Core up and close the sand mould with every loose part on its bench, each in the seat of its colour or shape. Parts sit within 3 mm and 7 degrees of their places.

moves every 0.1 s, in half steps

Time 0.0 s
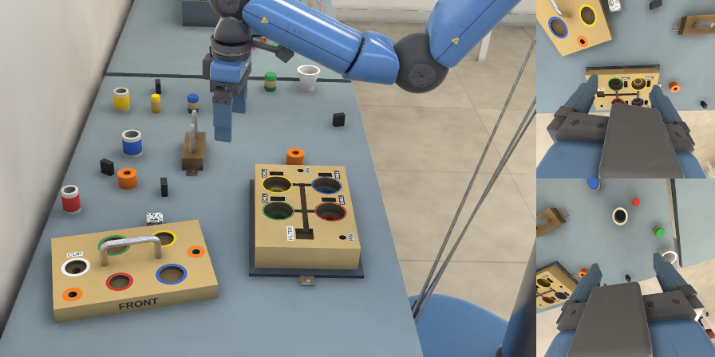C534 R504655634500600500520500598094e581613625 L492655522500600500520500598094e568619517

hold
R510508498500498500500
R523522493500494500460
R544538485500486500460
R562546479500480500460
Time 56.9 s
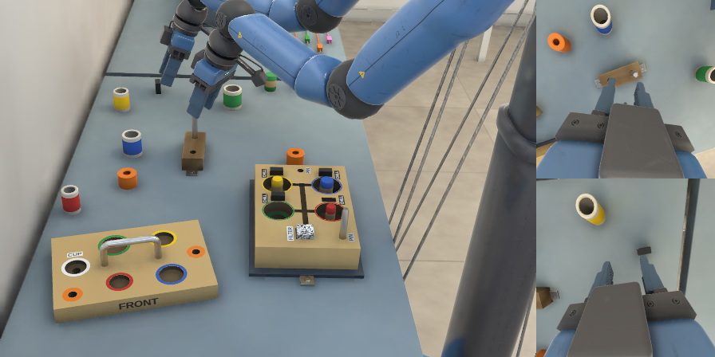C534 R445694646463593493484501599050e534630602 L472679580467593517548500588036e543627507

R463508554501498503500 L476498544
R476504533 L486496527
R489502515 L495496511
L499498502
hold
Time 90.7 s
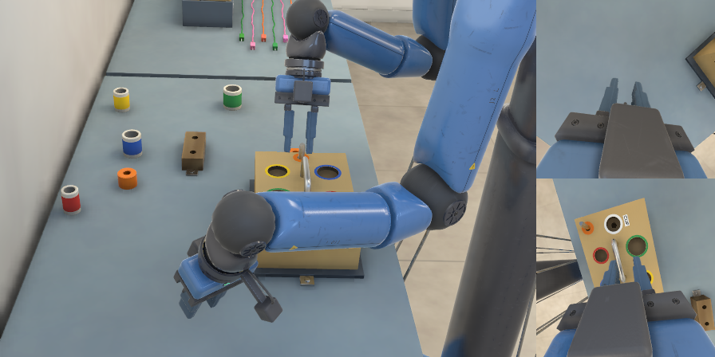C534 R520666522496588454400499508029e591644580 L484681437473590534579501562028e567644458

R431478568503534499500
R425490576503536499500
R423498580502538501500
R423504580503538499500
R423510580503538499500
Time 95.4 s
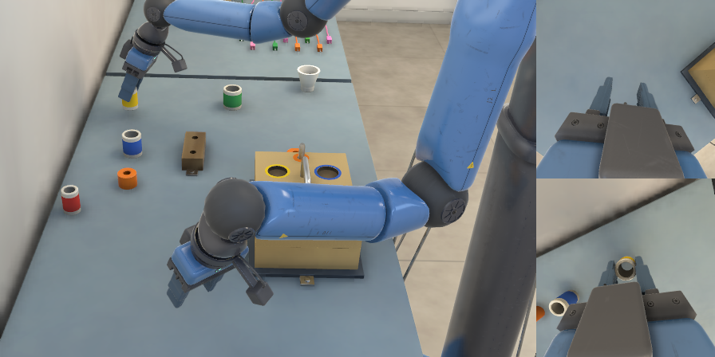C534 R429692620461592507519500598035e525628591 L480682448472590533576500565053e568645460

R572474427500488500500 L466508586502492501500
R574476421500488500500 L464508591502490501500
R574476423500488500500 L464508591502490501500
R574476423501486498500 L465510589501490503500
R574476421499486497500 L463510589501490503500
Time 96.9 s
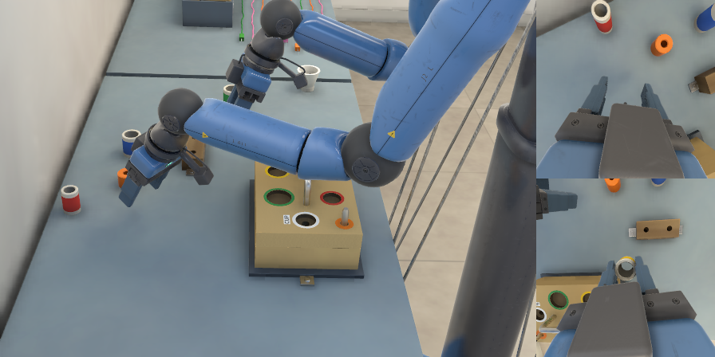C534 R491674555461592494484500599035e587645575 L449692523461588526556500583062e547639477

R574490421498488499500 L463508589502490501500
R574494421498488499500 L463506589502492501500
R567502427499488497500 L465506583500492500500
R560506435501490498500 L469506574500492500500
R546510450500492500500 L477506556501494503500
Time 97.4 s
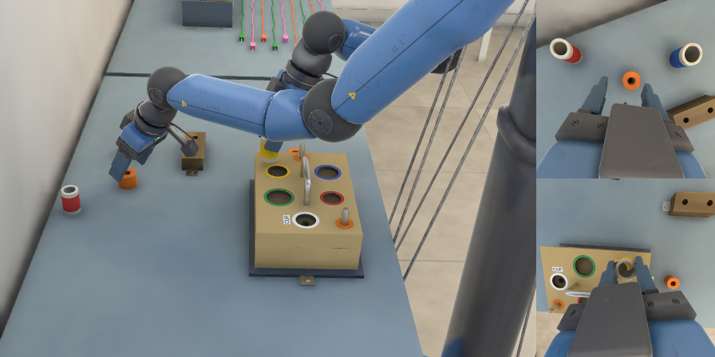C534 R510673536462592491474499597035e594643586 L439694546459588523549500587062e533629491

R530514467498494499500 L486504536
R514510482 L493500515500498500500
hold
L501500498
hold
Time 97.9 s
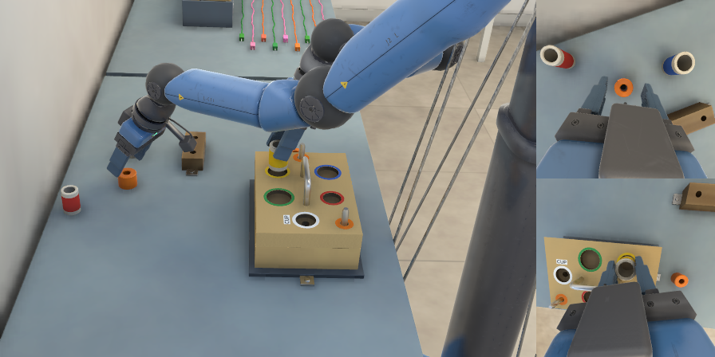C534 R513675533463592489472500596035e594642588 L438694549458588523548500588062e529625495

hold
hold
hold
L499500497
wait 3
R500502500 L500502500
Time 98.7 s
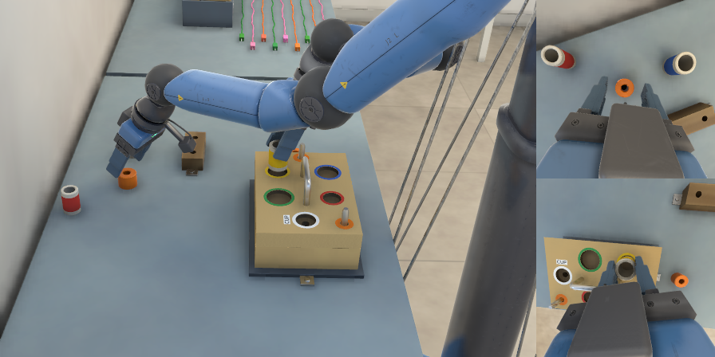C534 R513675533463592489472500596035e594642588 L438695549458588523548500588062e529625495

R501506498 L500506500
R501508498500498500500 L499508502
R500508500 L501508503
R500510500 L502510501
R502510501 L500510500
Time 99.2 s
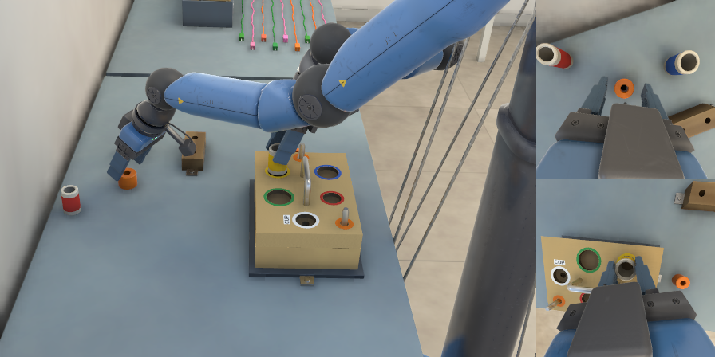C534 R513677533463592489471500596035e595642589 L438697549458588523548500588062e529625495

R502508501 L500508500
R500508500 L500508500
R500506500 L500508500
R500504500 L500510500
R500502500500500500510 L500510500
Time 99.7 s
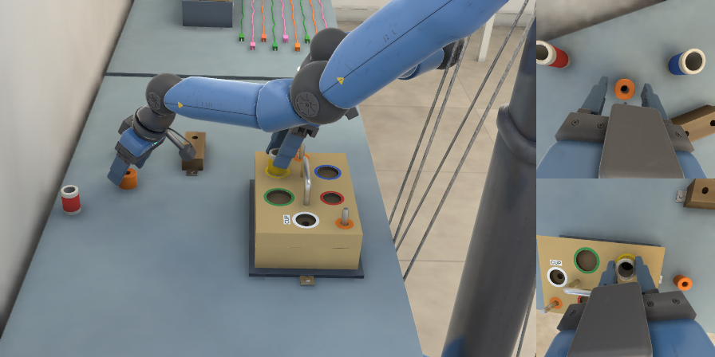C534 R513679533463592489471500596035e595642589 L438700549458588523548500588062e528624496

L500510500
L501510498502500501460
L501508498502500501460
L500506500500500500460
hold
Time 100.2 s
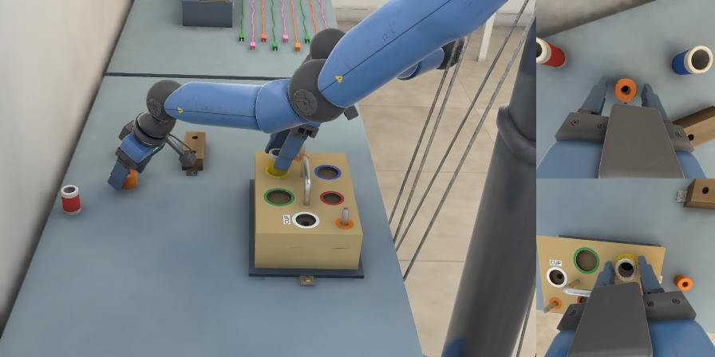C534 R513679533463592489471500596045e595642589 L438702549458588523548500588058e527623496

L502500501500500500460
L502500501500500500460
L500500500500500500490
L500500500500502500490
L500500500500500500490
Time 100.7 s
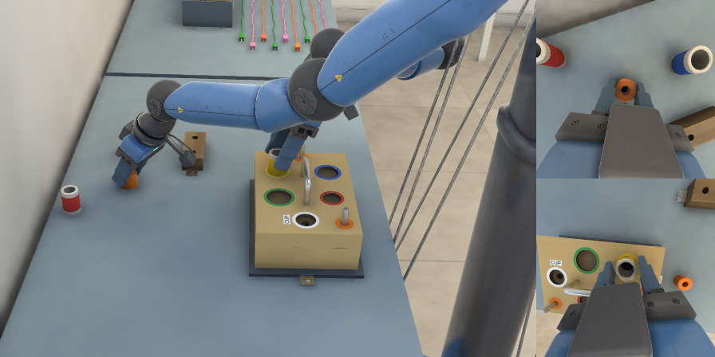C534 R513679533463592489471500596045e595642589 L438702549458588523548500588036e527623496

hold
L500500500500500500500
hold
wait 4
R500484500 L508486497500502500500
R500470500 L519470491500506500500
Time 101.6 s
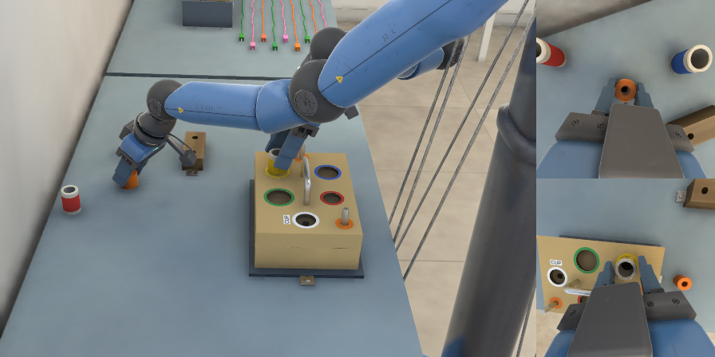C534 R513678533463592489471500596045e595642589 L439701549458588523549500587036e528624496

R499464506500502500500 L537460481500512500500
R497462516501504498500 L558456469500516500500
R493466534501506498500 L577454460500520500500
R487474558501508498523 L588456456500526500500
R481488581502512496500 L591458453500528500500
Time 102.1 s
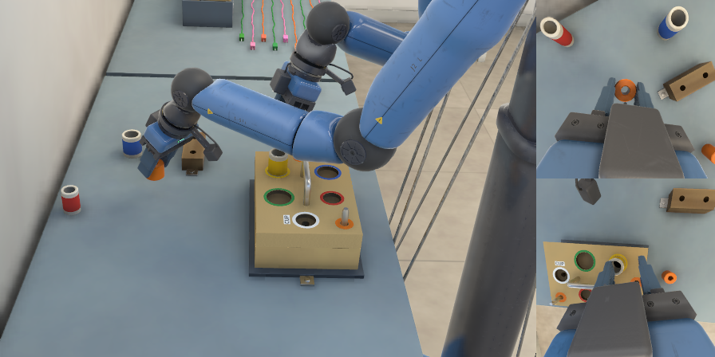C534 R511669541464593490475501597045e596642586 L456690540463588530563500578036e547638483

R477498597502514495500 L593458454500528500500
R476506603502514495500 L593460454500526500500
R475512605502516495500 L591460453500526500500
R473518604502516495500 L591458453500528500500
R474524602502516495500 L594458452500528500500
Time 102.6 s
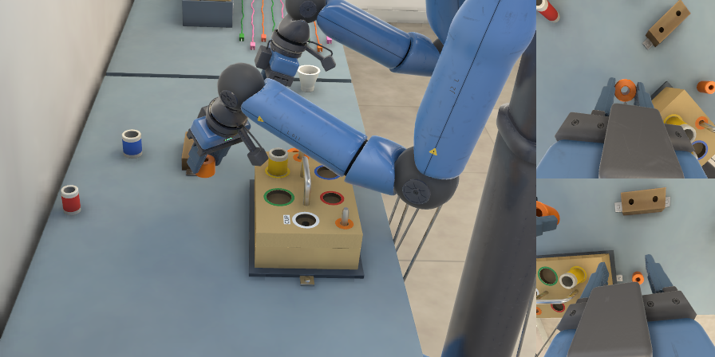C534 R504671569468595496489501599068e598643574 L482678527471588539581500559036e568645470

R475526605502516495500 L594460452500528500500
R475528605502516495500 L593460454500528500500
R473530604502516495500 L593460454500528500500
R473532604502516495500 L592464451500526500500
R475532605501516494500 L592472451499526497500
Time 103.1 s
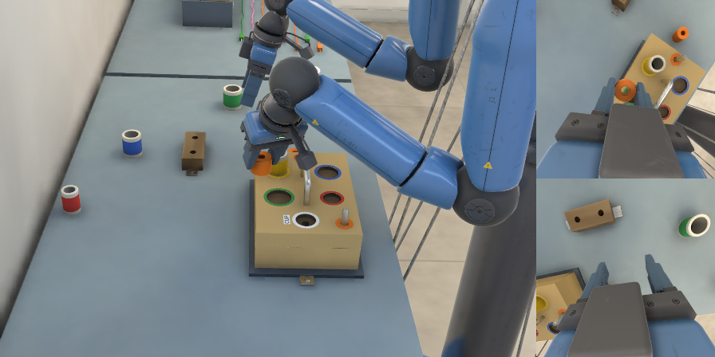C534 R497679598473596501504500600068e584645570 L508667513482587545593501536036e588645462

R476530603501516494500 L594478452499528497500
R474530602501516494500 L594488452500528500500
R474528602501516494500 L594500452500526500500
R477526597502514495500 L588514454500526500500
R479524587502512496500 L577526460500524500500
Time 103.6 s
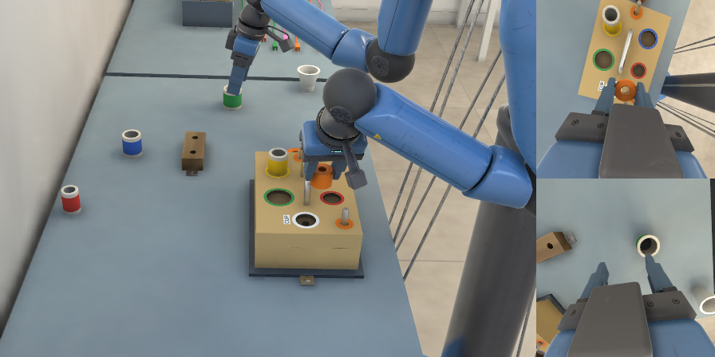C534 R490687626479598504518500598068e567645579 L533665500494588548599500511036e612639460

R482520564501510498500 L557532471500516500500
R488514541501506498500 L537530481500510500500
R494508519501504498500 L518518488
hold
hold
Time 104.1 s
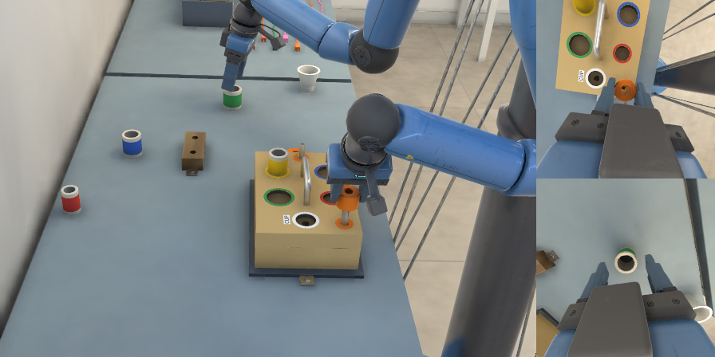C534 R488690636481598504524500597068e561643585 L542671495498587548600500503036e622634464

hold
hold
R500504500 L500502500
R500508500 L499508502499502497500
R500510500 L499510502
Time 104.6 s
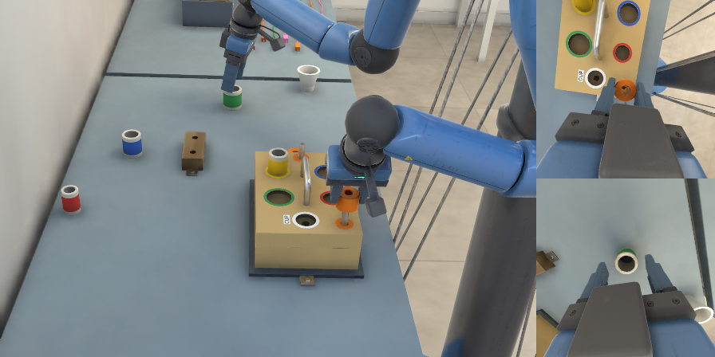C534 R487691636480598505524500597068e561643584 L542672495499588548600500502036e621634463

R501510498 L500508500500500500500
R501508498 L501508498
R500508500 L503508499
R502510501 L502508501
R502510501 L500508500
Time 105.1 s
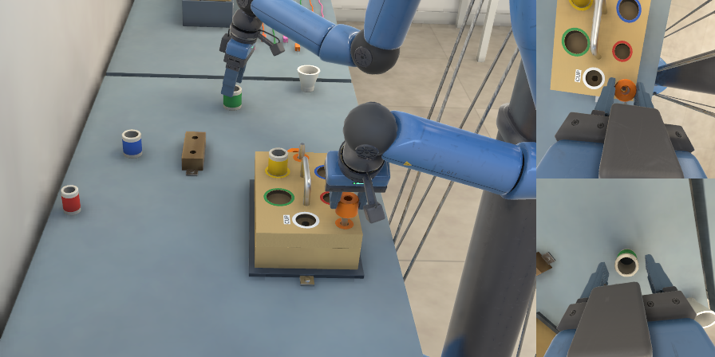C534 R488694636480598505524500597068e562644584 L542675495499588548600500502036e622634463

R500510500 L498508499
R500508500 L500508500
R500508500 L500508500
R500510500 L500508500
R500510500 L500508500
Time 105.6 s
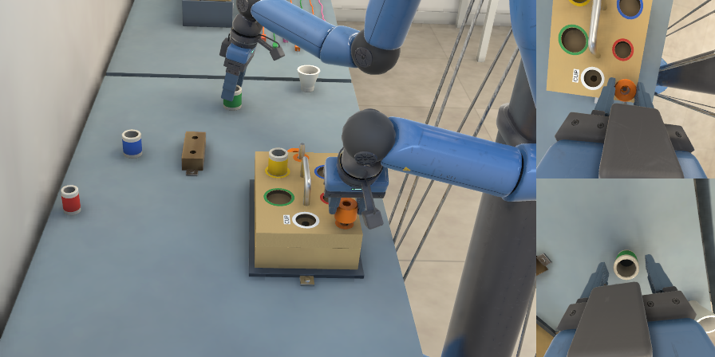C534 R488697636481598505524500597068e562644584 L542678495500588548600499502036e622634463

R500508500500498500460 L500508500
R500508500500498500460 L500510500
R500508500500500500460 L500510500
R500504500500500500460 L503508499
R501502498500500500460 L503508499500500500510
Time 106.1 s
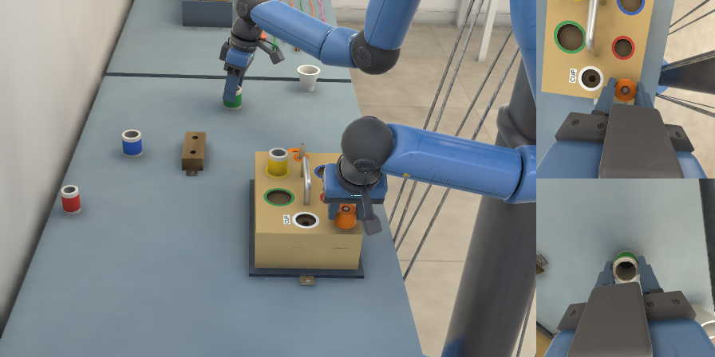C534 R487699636481598505523500597043e562644584 L542681495500588548600500502036e622634463

R501500498500500500490 L500504500
R502500501500500500490
R500500500500500500490
R500500500
L500500500
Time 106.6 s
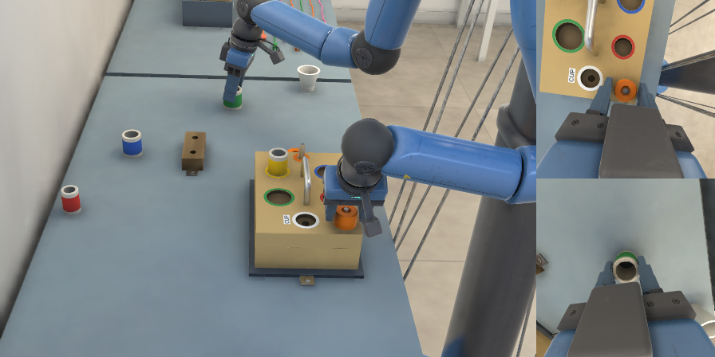C534 R488699636480598505523500597042e562644584 L542681495499588548600500502046e622634463

hold
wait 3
R504478482500498500500 L500490500
R508456458501494503500 L500478500
R513450431500488504500 L496470498
R518452410500482504500 L491468496
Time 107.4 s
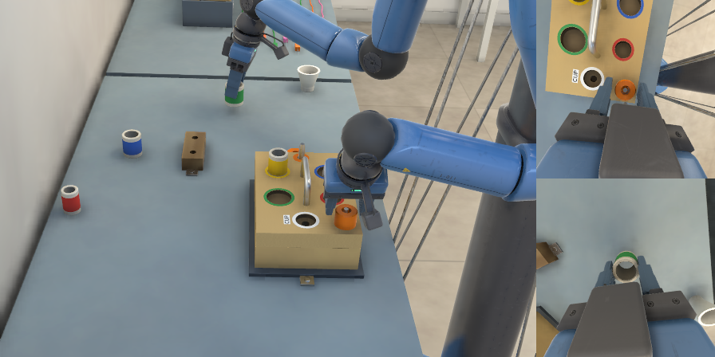C534 R489692627479598504518500598042e567645579 L542677495499588548600500502046e622634463

R521456400500482504500 L475468493
R520460397500482504500 L458472490502500501500
R518464396500480504500 L442478487503500499500
R518464396498480504500 L432486485503500499500
R520464397498480504500 L429494484
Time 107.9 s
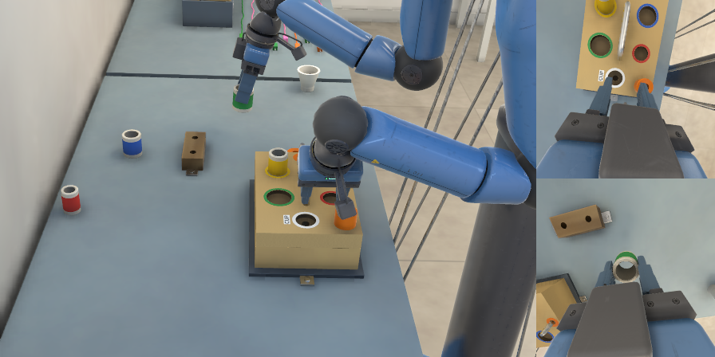C534 R495680599474597501500499600042e582645571 L529670492499587549600500502046e606641467

R520464395498480504500 L429498482502500501500
R521462393497482501500 L429500482504500502500
R522462396497482501500 L429504482
R522464396497480501500 L429506484502500501500
R520466395498480499500 L429504484503500499500
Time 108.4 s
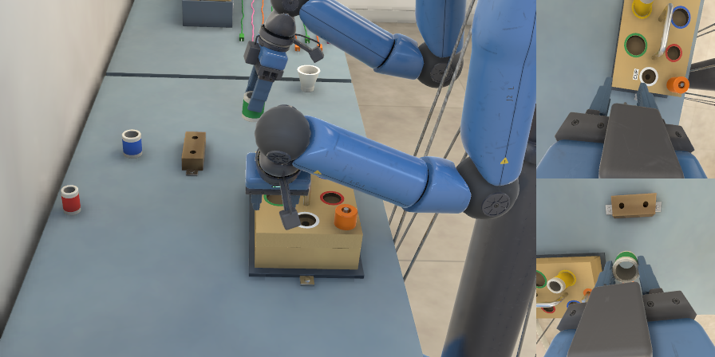C534 R501670570473596496482499598042e591644573 L509671487499586552600500502046e585645466

R520466395499480497500 L429504484
R520470395499480497500 L429502484502500501500
R521476393499480497500 L429502482
R521482393500480496500 L431500483502498501500
R521490393500482496500 L431498483504498502500
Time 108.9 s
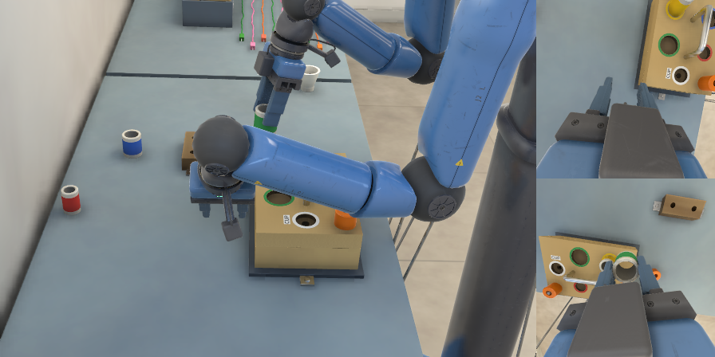C534 R507662541476597492464499593042e584645577 L489672482500584554600499502046e565644463

R523500394501482494500 L429498484
R521508398501480494500 L429500484502500501500
R521518404500482496500 L429498482502500501500
R517534422500486496500 L433498483502500501500
R511546446500490496500 L442498487502500501500
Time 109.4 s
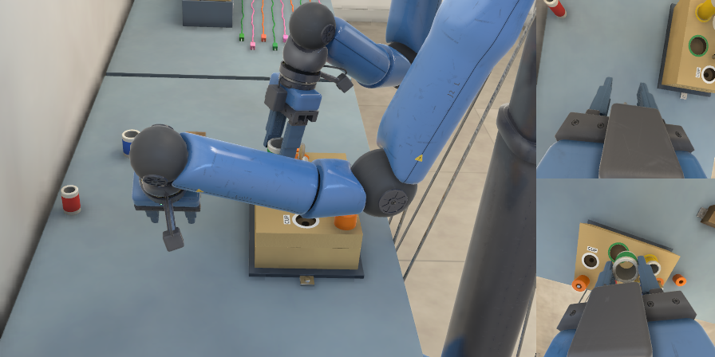C534 R513666515482598490450499587042e574645572 L470672478499583556600500502046e547640459

R506550472 L458498490
R501544492 L474496495
R500526500 L487498499
hold
hold
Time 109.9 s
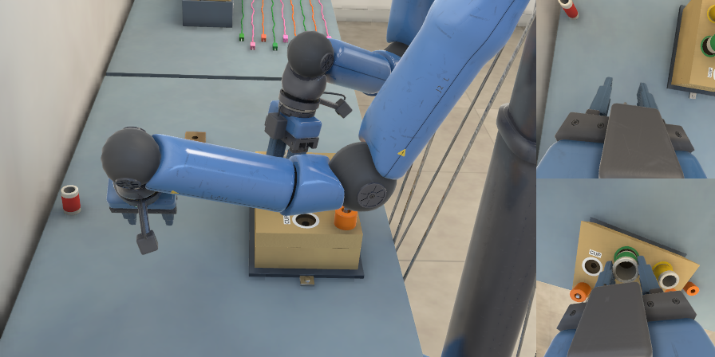C534 R514675512483598489448500586042e575645573 L463671476499583556600500502046e540637458

L501498498
R500500500
R500504500
R500508500501498498500
R500508500
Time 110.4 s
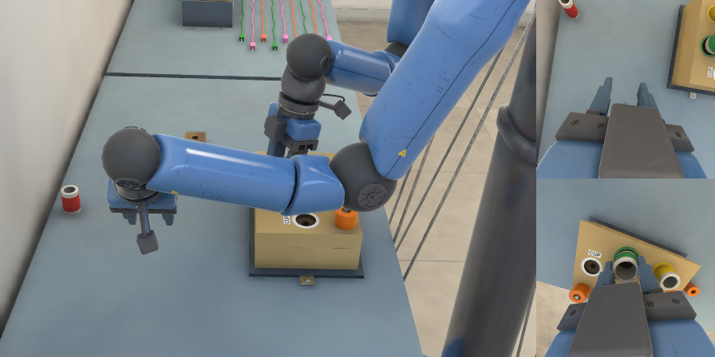C534 R514677512484598490447500585042e575645573 L463671476499583556600500502046e541637458

R500508500
R500508500 L500500500
R500508500
R500508500
R500508500
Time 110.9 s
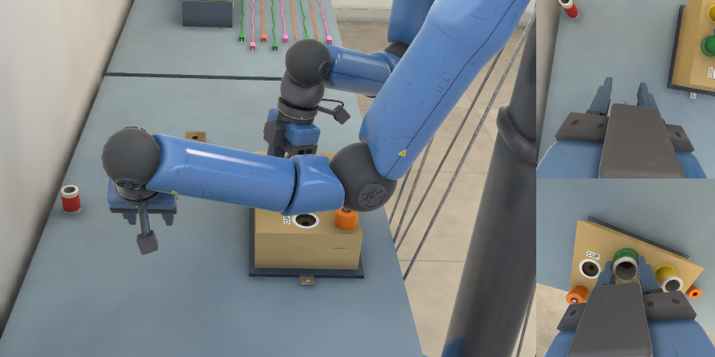C534 R514679512484598490447500585042e576645573 L463671476499583556600500502046e541637458

hold
R500502500500500500510
R500500500
hold
hold
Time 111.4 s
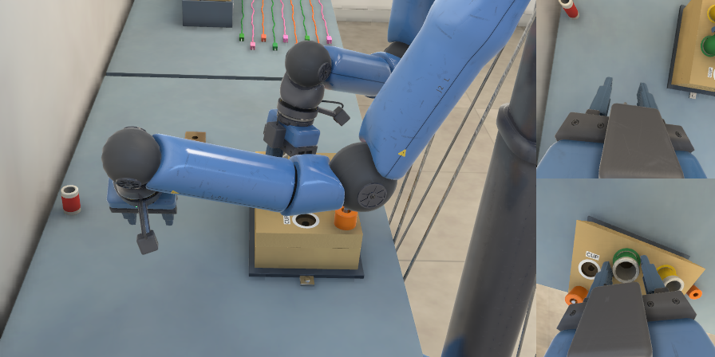C534 R514680512484598490447500585052e576645573 L463671476499583556600500502046e541637458

hold
hold
R500476500
R499454502
R485454513501504498500
R468464527503508499512
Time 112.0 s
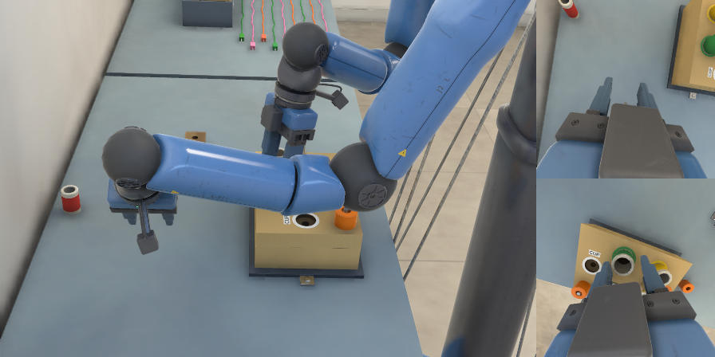C534 R511671514484598490449500586052e574645571 L463671476499583556600500502046e541637458

R447476544503510499500
R430490559501512498500
R422500568501514498500
R421510570501516498500
R419516569503516499500
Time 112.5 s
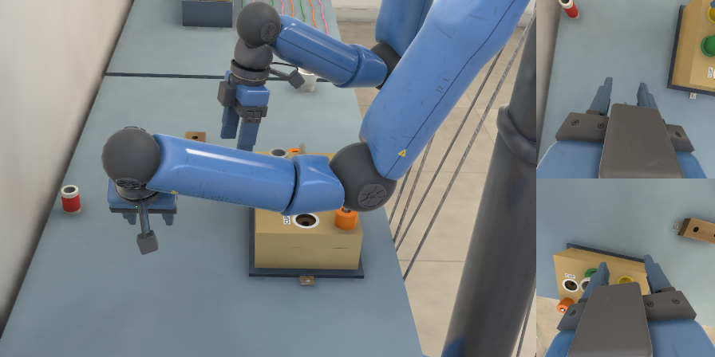C534 R491671531485599493461501592064e567645568 L463671476499583556600500502046e541637458

R419520569503516499500
R419524569501516498500
R419528569501516498500
R419530569503516499500
R418530571503516499500
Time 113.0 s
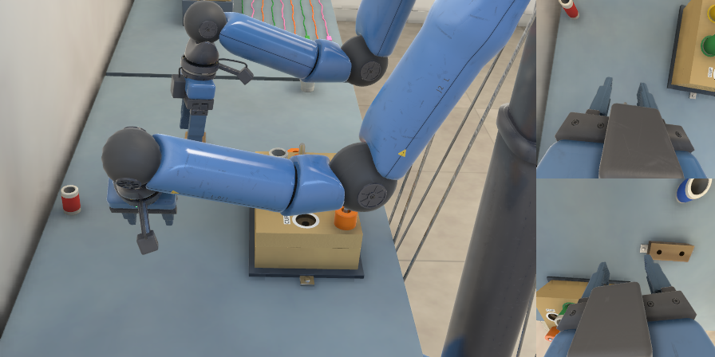C534 R469678550487599496475500597064e553642568 L463671476499583556600500502046e541637458

R419532569501516498500
R417532568501518498500
R417530568503516499500
R419530569503516499500
R425528565501516498500
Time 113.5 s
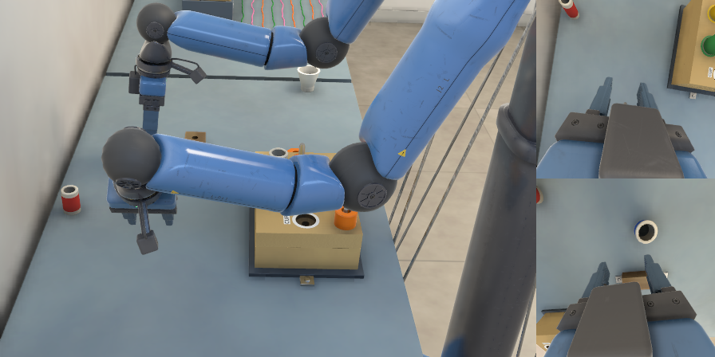C534 R446687570490599499491500600064e534635572 L463671476499583556600500502046e541637458

R433524558500514500500
R449520541500510500500
R469514526
R486508511502502501500 L502498501502500501500
R497502503
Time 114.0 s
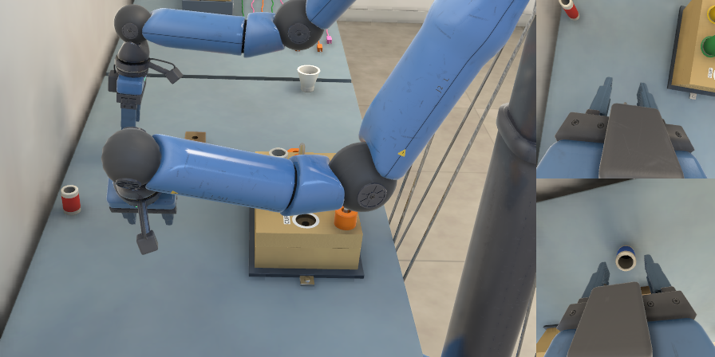C534 R437691578491600500497500600064e522628575 L463671476499582557600500502046e541637458

L501500498
hold
R500502500
R498514499
R498528499
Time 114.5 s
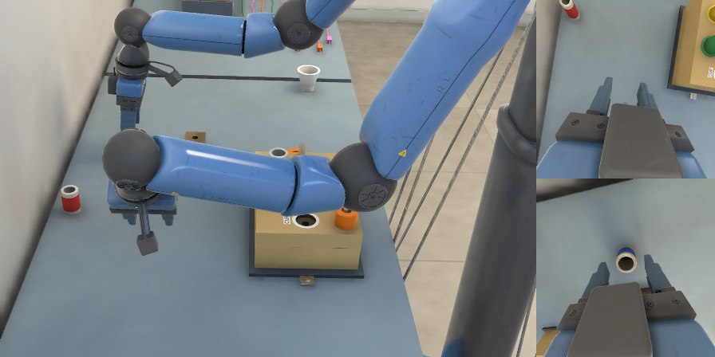C534 R436693578490600500497500600064e522628575 L463671476499582557600500502046e541637458

R501536498499500502500
R501534498499502502460
R502522501500502500460
R500508500500500500460
R500502500
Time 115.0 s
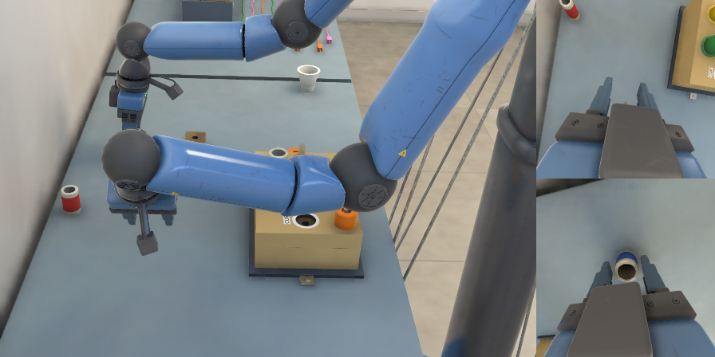C534 R436699578490599500498500600046e521627575 L463671476499582557600500502046e541637458

R500500500500500500460
R500500500500500500461
hold
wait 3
R520484504499498502500
R542468508500494504500
